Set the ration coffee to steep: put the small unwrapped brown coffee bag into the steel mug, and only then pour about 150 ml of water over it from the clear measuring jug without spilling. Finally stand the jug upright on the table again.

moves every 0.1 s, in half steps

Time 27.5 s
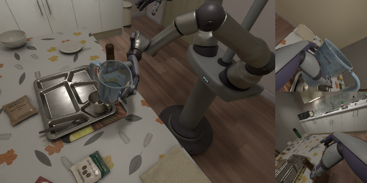C547 R517574465437562452441503581106t516488636i528615637m506616638r482616634 L484608361422518441438471573106t517510636i529380634m506387638r483390635

L441502561507528513500
L441502563507528513500
L443500562508528511500
L441500561508528511500
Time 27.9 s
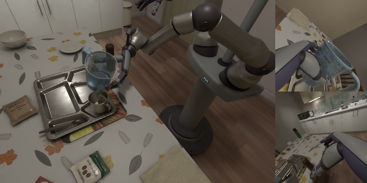C547 R517574465437562452441503581106t516488636i528615637m506616638r482616634 L470609375410514459457462582106t517510636i529380634m505387638r483390635

L440500559507528513500
L440504559507528515500t503458502i498525505m500518501r499503500
L446506556511526514500
L454512546513522514500
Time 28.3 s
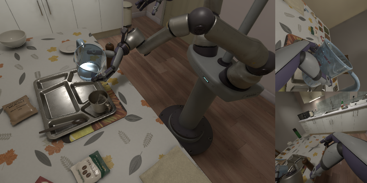C547 R517574465437562452441503581106t516488636i528615637m505616638r482616634 L459610386403507476475454585106t517510636i529380634m506387638r483389634

L462518534515520515500r499500500
L472524522520516516500
L484526511522510516500
L494530501522504516500i498525506r499502501
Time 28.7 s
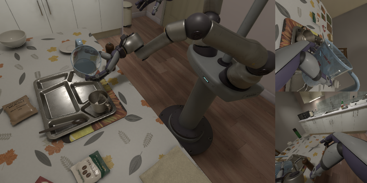C547 R517574465437562452441503581106t516488636i528615637m505616638r482616634 L452614393401498487491441580106t516510636i529380634m505387638r483388634

L501532496521502514500
L502532491521502512500i498526506r499504501
L503526493518500511500i498527506r499505501
L503518493514500507500
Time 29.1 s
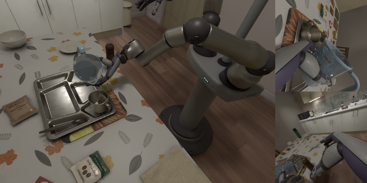C547 R517574465437562452441503581106t516488636i528615637m505616638r482616634 L453621392401490487498428569106t516509636i529379634m505386638r483389634

L502510498509500504500
hold
hold
hold
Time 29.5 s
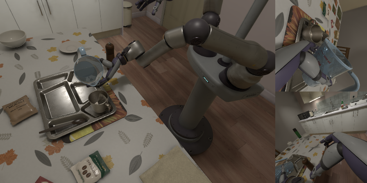C547 R517574465437562452441503581106t516488636i528615637m506616638r482616634 L453622391402489486499426567106t516510636i529379634m506386638r483389635

hold
hold
hold
hold
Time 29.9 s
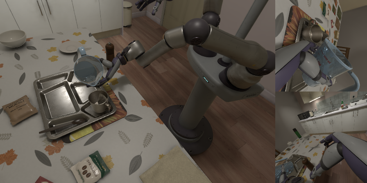C547 R517574465437562452441503581106t516488636i528615637m506616638r482616634 L453622391402489486499426567106t516510636i529379634m505386638r483389635

hold
Lt504460503i498527506m500519501r499504500
hold
hold
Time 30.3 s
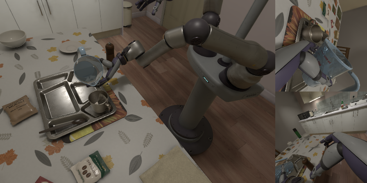C547 R517574465437562452441503581106t516488636i528615637m505616638r482616634 L453622391402489486499426567106t517510636i529380634m505387638r483390634

L502502502503502505500t503459503i498527505r499499500
L505504503506504511500i498526505r499497500
L505506503509502513500i498526505r499498500
L502504500512500510500t504459503i499525505m500517501r500505501
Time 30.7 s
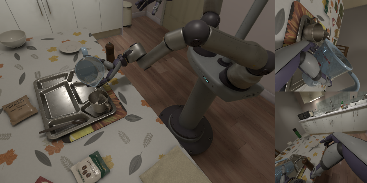C547 R517574465437562452441503581106t516488636i528615637m505616638r482616634 L454623392402483487505423563106t516510636i529380634m505387638r483388634

L502504498514500509500
L502504498514500509500
L502504500514500507500
L502502498511500506500i499526505m500518500r500502500
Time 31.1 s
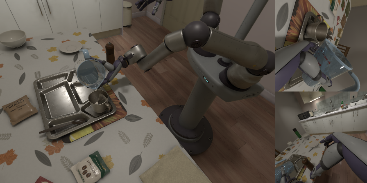C547 R517574465437562452441503581106t516488636i528615637m505616638r482616634 L454624391404479485510417555106t516510636i529380634m505387638r483390634

L500500498509500504500
L500500498507500505500
L500498498505500505500i499525505r500501500
L502498498505500503500
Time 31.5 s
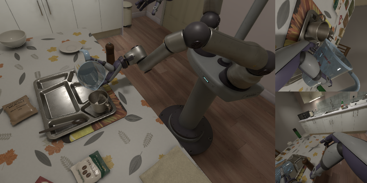C547 R517574465437562452441503581106t516488636i528615637m505616638r482616634 L454624391404476484513415551106t516510636i529381634m505387638r483389634

L502498500505500503500
L500498498505500503500
L500498498505500503500
L502496498507500503500
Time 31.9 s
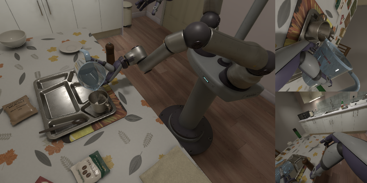C547 R517574465437562452441503581106t516488636i528615637m506616638r482616634 L454624391405475483514413548106t516510636i529381634m506387638r483389634

L502496500507500503500
L500496500505500503500
L500496500505502503500
L500496498505500503500t503460503i499525505r500501500
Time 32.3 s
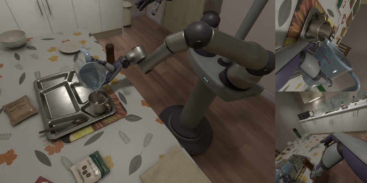C547 R517574465437562452441503581106t516488636i528615637m505616638r482616634 L455623390405473482516412544106t516510636i529381634m506387638r483389634

L502496498505500503500i499525505
L502496500505500503500i499525505
L502494498505500505500i499525505r499500500
L500494498505500505500i499525505
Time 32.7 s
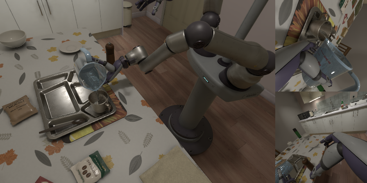C547 R517574465437562452441503581106t516488636i528615637m505616638r482616634 L455622390406471481519411541106t516510636i529381634m506387638r483389634

L499494496507500503500i499525505
L500494498507500503500i499525505
L502494498505500503500i499525505r500501501
L502496498505500503500i499525505
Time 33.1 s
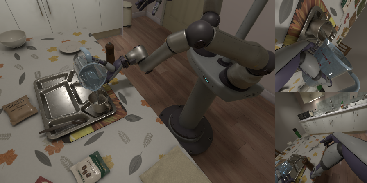C547 R517574465437562452441503581106t516488636i528615637m505616638r482616634 L455621389407470480521410537106t516510636i529381634m505387638r483389634

L502496498505500503500i499525505r500502501
L502496500505500503500i499525505r500505501
L502494498505500503500i499525505
L500494498505500503500i499525505r500504500
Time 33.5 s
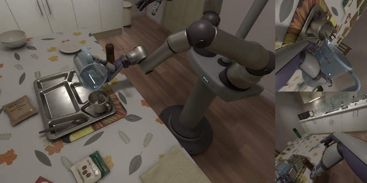C547 R517574465437562452441503581106t516488636i528615637m505616638r482616634 L456620389407469479523409534106t517511636i529381634m505387638r483390635

L500496498505500503500i499525505
L502496498505500503500i499525505
Li499525505r500499500
L500498500502500502500i499525505
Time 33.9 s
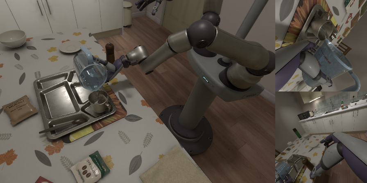C547 R517574465437562452441503581106t516488636i528615637m505616638r482616634 L456619389408468478525408532106t517511636i529381634m505387638r483389634

L500498500i499525505
Lt502461503i499525505r500504501
Li499525505r500505501
Li499525505
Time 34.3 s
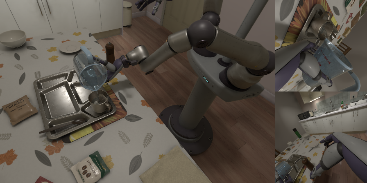C547 R517574465437562452441503581106t516488636i528615637m505616638r482616634 L456619389408468478525408531106t517511636i529381634m506388638r483390635

Li499525505
Li499525505r500503500
Li499525505
Li499525505r500502500
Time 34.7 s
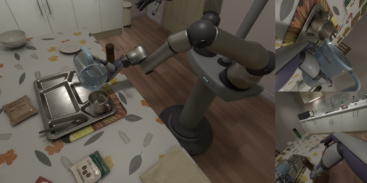C547 R517574465437562452441503581106t516488636i528615637m506616638r482616634 L456619389408468478525408531106t517511636i529381634m506388638r483390634

Li499525505r500499500
Lt501461503i499525505
Li499525505r500501500
Li499525505r500505501
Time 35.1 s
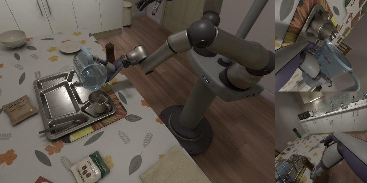C547 R517574465437562452441503581106t516488636i528615637m505616638r482616634 L456619389408468478525408531106t516511636i529381634m506387638r483389634

L498502500498500498500i499525505
L498504502495500497500i499525505r500502500
L499508504491500494500i499525505r500502500
L497512507484500491500i499525505
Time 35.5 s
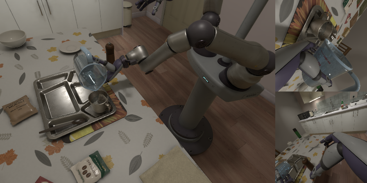C547 R517574465437562452441503581106t516488636i528615637m506616638r482616634 L455620389407470479522409536106t516511636i529381634m505387638r483390634

L495514507479500488500i499525505r500500501
L495514507479500486500i499525505
L495510507479500486500i500525505r500503501
L497506507477500488500i500525505r500505501
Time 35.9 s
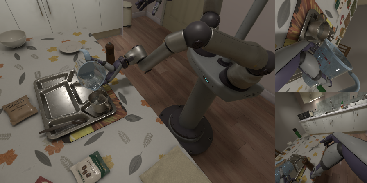C547 R517574465437562452441503581106t516488636i528615637m505616638r482616634 L454624391404476484513414550106t516511636i529381634m505387638r483390635

L499500504477500488500i500525505r500504500
L498494502479500488500i500525505
L498490502479500488500i500524505
L498490502482500489500i500524505
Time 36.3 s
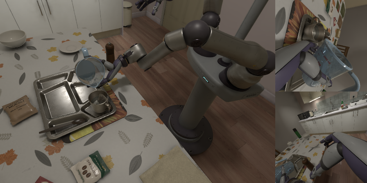C547 R517574465437562452441503581106t516488636i528615637m506616638r482616634 L454623392402482487506422562106t516511636i529381634m506387638r483390635

L498494502486498493500i500524505r500502500
L498496502491498496500t503462503i500524505
Li500524505
Li500524505r500501500
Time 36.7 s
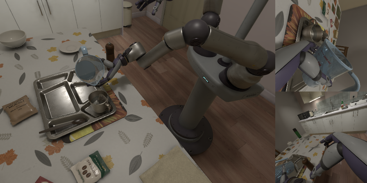C547 R517574465437562452441503581106t516488636i528615637m506616638r482616634 L454622392402486488502427568106t516511636i529381634m505388638r483390634

L500500500500500500500i500524505
Li500524505
Li500524505r500501500
Li500524505
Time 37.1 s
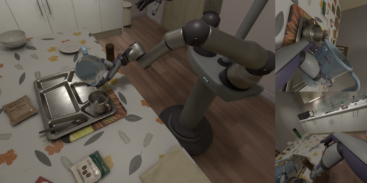C547 R517574465437562452441503581106t516488636i528615637m506616638r482616634 L454622392402486488502427568106t516511636i529381634m506388638r483389634

Li500524505
Li500524505r499500500
L500498500i500524505
L498494500498500498500i500524505
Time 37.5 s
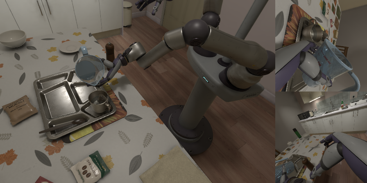C547 R517574465437562452441503581106t516488636i528615637m506616638r482616634 L454622392402486488502427568106t516511636i529381634m505388638r483389634

L498488502493500495500i500524505m499518501r500501501
L499480504486500493500i500524505m499518501
L499470504482500489500i500524505m499518501r500503501
L501462504477498486500i500524505r500506501
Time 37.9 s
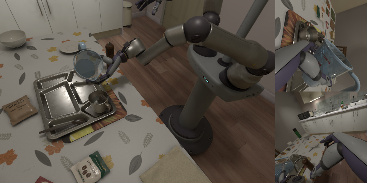C547 R517574465437562452441503581106t516488636i528615637m505616638r482616634 L453617393401491489497435576106t516511636i529381634m505388639r483390635

L506460499474496483500i500524505r500505501
L518464486476490480500i500524505r500505501
L533468469478482480500i500524505r500504500
L548478454482476481500i500524505r500504500
